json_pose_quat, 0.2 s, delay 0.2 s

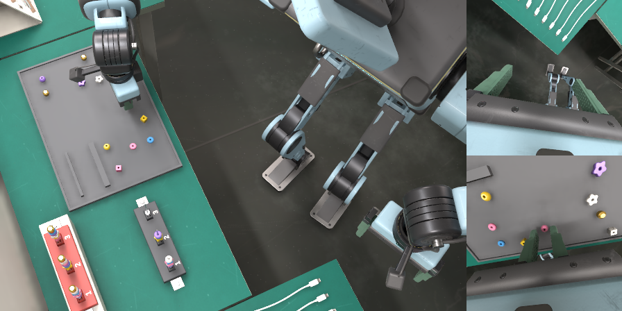R 445 -357 841, 1 1 -100, -42 -91 -1, 22. L 426 284 1056, 0 0 -100, 0 -100 0, 110. Base. Camera 833 216 2099, -32 -22 -92, -64 76 4
{"right": {"position": [0.445, -0.357, 0.841], "rotation": [0.003, -0.977, 0.215, -0.003], "gripper": 0.022}, "left": {"position": [0.426, 0.284, 1.056], "rotation": [0.000, 1.000, 0.000, 0.000], "gripper": 0.110}, "base": [0.000, 0.000, 0.000]}

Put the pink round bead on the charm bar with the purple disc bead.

{"right": {"position": [0.444, -0.357, 0.836], "rotation": [0.002, -0.976, 0.216, -0.003]}}
